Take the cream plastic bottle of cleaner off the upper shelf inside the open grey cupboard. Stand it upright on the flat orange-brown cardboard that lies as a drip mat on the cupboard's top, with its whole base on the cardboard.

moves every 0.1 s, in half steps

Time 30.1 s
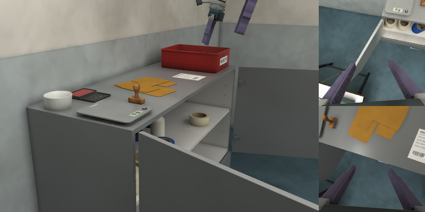C519 R552544607472595486526522594080e577448654 L550518452470595497516508598080e618483464

hold
R496514504501498504500
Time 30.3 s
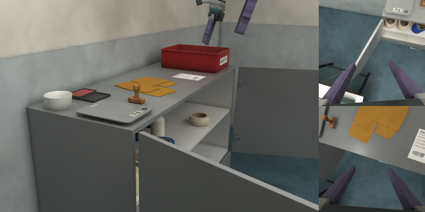C519 R552544608472595486526522594080e577448654 L550518452470595497516508598080e618483464

R488538508501492510500
R485564516502490517500
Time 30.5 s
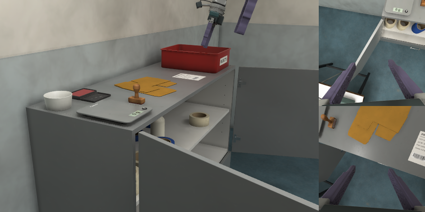C519 R550549609469594485522522595080e579451654 L550518452470595497516508598080e618483464

R485582525503488524500
R496592531506488530500
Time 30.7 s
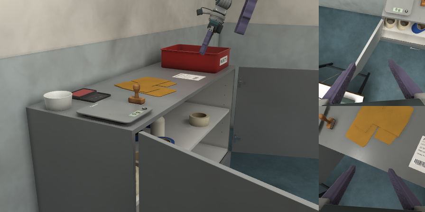C519 R549558611461591485516523596080e585459653 L550518452470596497516508598080e618483464

R511592533506490533500
R532578525509496530500
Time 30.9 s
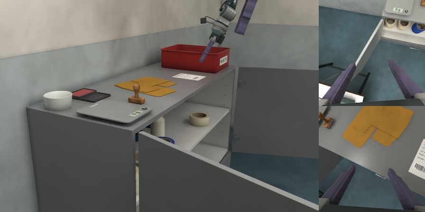C519 R550567615451586485510523597080e595468650 L550518452470596497516508598080e618483464

R548560513513500526500
R551544499515502525500
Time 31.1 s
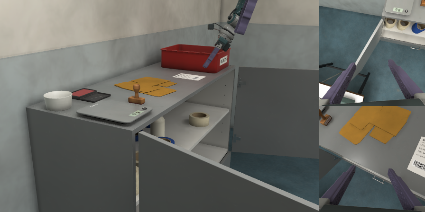C519 R555573615444582489509519598080e607475644 L550518452471596497516508598080e618483464

R554530482520502522500e609544402
R555516465526502519500e584532406
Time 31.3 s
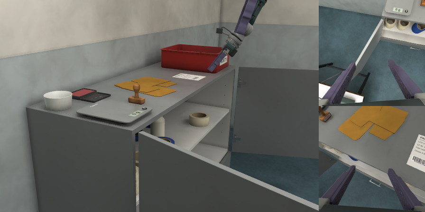C519 R559575614439579493508515599080e619480634 L550518452471596497516508598080e618483464

R538500456526502517500e554522423
R523492460522502515500
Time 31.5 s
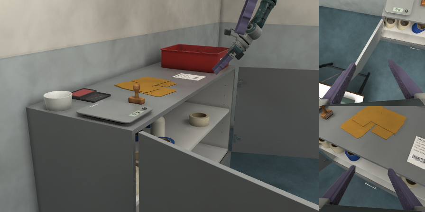C519 R565575609434575503509504600080e625482626 L550518452471596497516508598080e618483464

R509492475514502509500
hold
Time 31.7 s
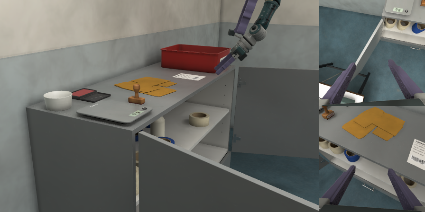C519 R565575606432573506509500600080e627483622 L550518452470596497516508598080e618483464

R497500500501500501500
hold
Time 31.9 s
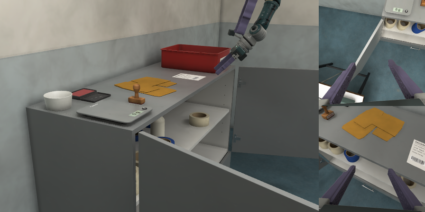C519 R565575606431572507509500600080e627483621 L550518452470596497516508598080e618483464

R500500500
hold
R500506500e500506503 L500506500e500506500
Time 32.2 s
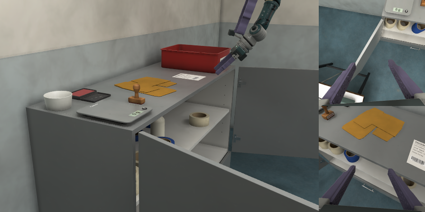C519 R565575606431572506509500600080e627483621 L550518452470596497516508598080e618483464

R500514500e500514503 L500514500e500514500
R500522500e501522501 L500522500e500522500
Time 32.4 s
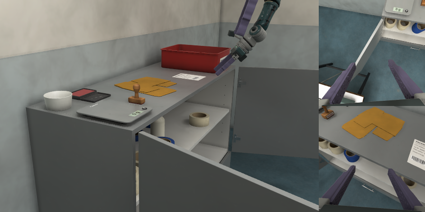C519 R565576606431572506509500600080e626484622 L550520452470595497516508598080e618485464

R500528500e503528500 L500528500e500528500
R500534500e500534500 L500534500e500536500
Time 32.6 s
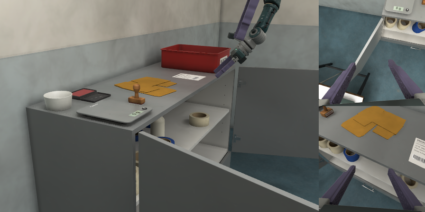C519 R565579606431572506509500600080e627487622 L550522452470596497516508598080e618487464

R500542500e500542500 L500542500e500542500
R500550500e497548500 L500550500e501546501
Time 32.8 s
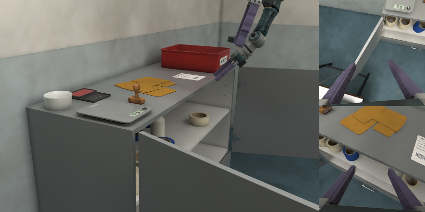C519 R565583606431572506509500600080e626491622 L550527452470595497516508598080e618492464

R500556500e494552497 L500556500e503548503
R500554500e494550497 L500552500e503548503
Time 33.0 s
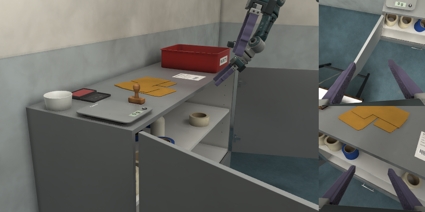C519 R565589606431572506509500600080e626497621 L550532452471596497516507598080e618497464

R500548500e497546500 L500548500e501546501
R501546499e500544500 L500544500e500544500
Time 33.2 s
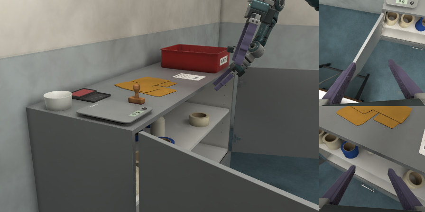C519 R565594606431572506509500600080e625501621 L550537452470596497516508598080e618501465

R500544500e500544500 L500544500e500544500
R500540500e503542500 L500540500e499542499
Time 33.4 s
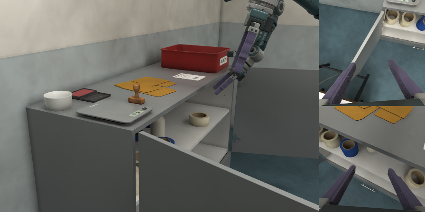C519 R565597606431572506509500600080e625506621 L550541452471596497516507598080e618506465

R500542500e501542501 L500542500e500544500
R501546501e500544500 L500546500e500544500
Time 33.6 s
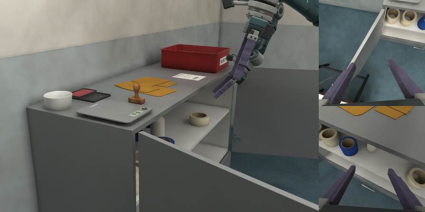C519 R565602606431572506509500600080e626510621 L550546452470596497516508598080e618510465

R500544500e500544500 L500544500e500544500
R500542500e501542501 L500542500e499544499
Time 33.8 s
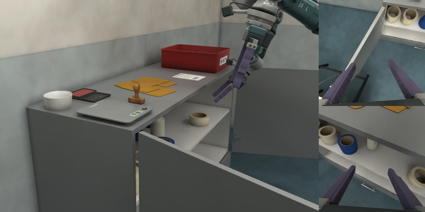C519 R565607606431572506509500600080e625515621 L550551452471596497516508598080e618515465

R500544500e500544500 L500542500e500544500
R500546500e500544500 L500544500e500544500
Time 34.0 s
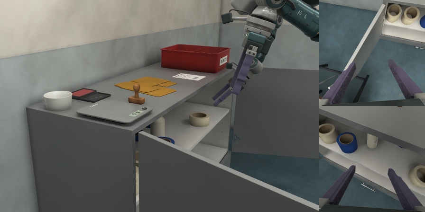C519 R565612606431572506509500600080e625519621 L550555452470596497516508598080e618519465

R500544500e500544500 L500544500e500544500
R500544500e500544500 L500544500e500544500
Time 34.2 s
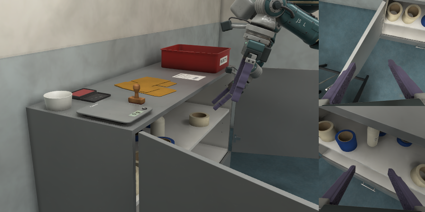C519 R565615606431572506509500600080e625524621 L550559452470596497516508598080e618524465

R500544500e500544500 L500544500e500544500
R500544500e501544501 L500544500e500544500
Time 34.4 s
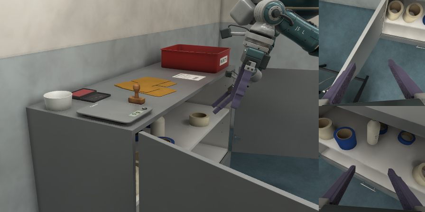C519 R565620606431572506509500600080e625528621 L550563452470595497516508598080e618528465

R500544500e500544500 L500546500e500544500
R500544500e500542500 L500544500e500544500
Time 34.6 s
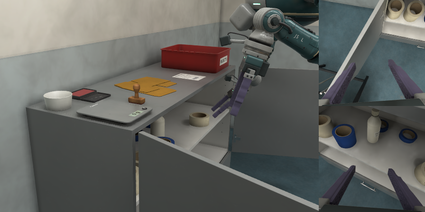C519 R565625606431572506509500600080e625533621 L550569452470595497516508598080e618533465

R500542500e503542500 L500542500e500542500
R500544500e501544501 L500542500e500544500
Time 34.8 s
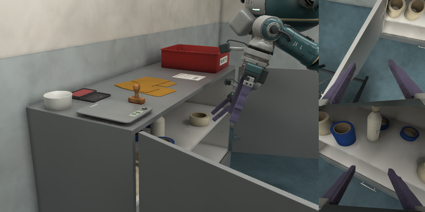C519 R565630606431572506509500600080e625538621 L550573452470596497516507598080e618537465

R500544500e500544500 L500544500e500544500
R500546500e500546500 L500546500e500546500
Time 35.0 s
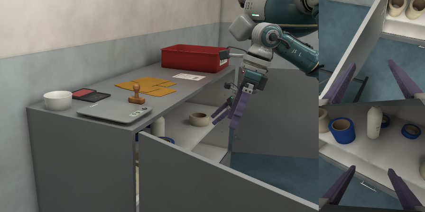C519 R565634606431572506509500600080e625542621 L550578452470595497516508598080e618542465

R500544500e500544500 L500546500e500546500
R500544500e501544501 L500542500e500544500
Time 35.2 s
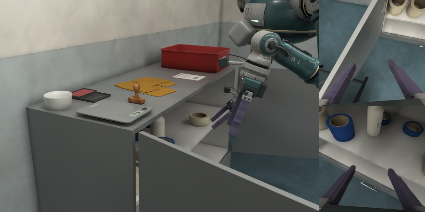C519 R565639606431572506509500600080e625547621 L550583452470596497516508598080e618546465

R500544500e500544500 L500544500e500544500
R500546500e500544500 L500546500e500544500
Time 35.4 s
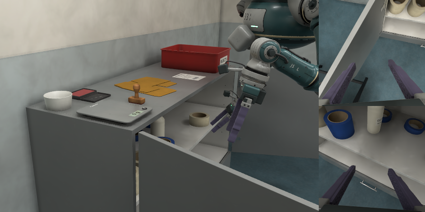C519 R565643606431572506509500600080e625551621 L550587452470595497516508598080e618551464

R500544500e500544500 L500544500e500544500
R500544500e500544500 L500544500e500544500
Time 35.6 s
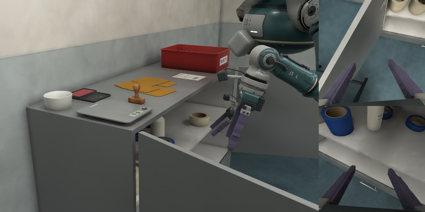C519 R565648606431572506509500600080e625556621 L550592452471596497516508598080e618555465

R500542500e501544501 L500542500e500544500
R500544500e501544501 L500544500e500544500
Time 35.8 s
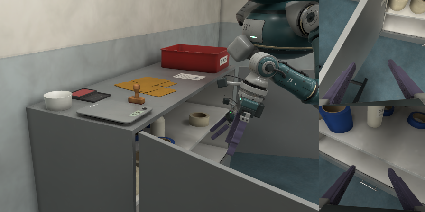C519 R565651606431572506509500600080e625560621 L550595452470595497516508598080e618560465

R500540500e504542502 L500540500e499544499
R500536500e507540502 L500536500e497544497
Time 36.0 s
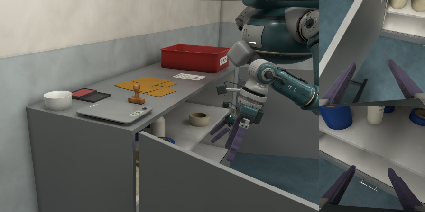C519 R565657606431572506509500600080e626565621 L550600452471596497516507598080e618565464

R501528501e508530503 L500526500e497536497
R500520500e504522502 L500520500e499524499
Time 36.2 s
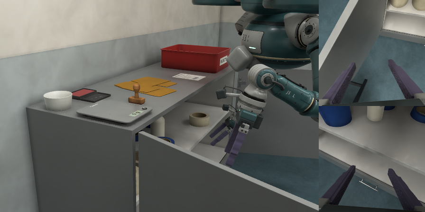C519 R565660606431572506509500600080e627568622 L550603452470595497516508598080e618568464

R500512500e500512500 L500512500e500512500
hold
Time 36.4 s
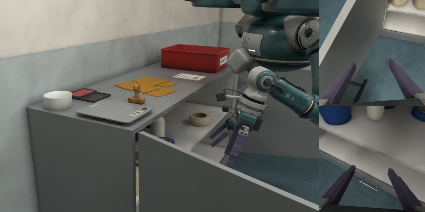C519 R565661606431572506509500600080e627569622 L550604452470595497516508598080e618570464

hold
L500502500
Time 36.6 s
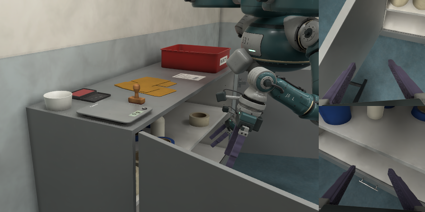C519 R565661606431572506509500600080e627569622 L550604452470595497516508598080e618570464

hold
hold
R479490501501500507500
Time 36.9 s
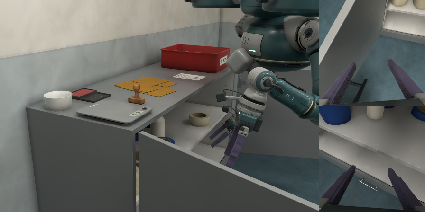C519 R565661606431572506509500600080e627569622 L550605452470596497516508598080e618570464

R453480502501502516500
R426470503500504524500
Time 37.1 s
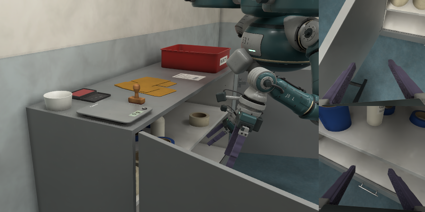C519 R559658607427567507510500600080e626570622 L550605452470595497516508598080e618570464

R412464505502504528500
R405462506503502530500
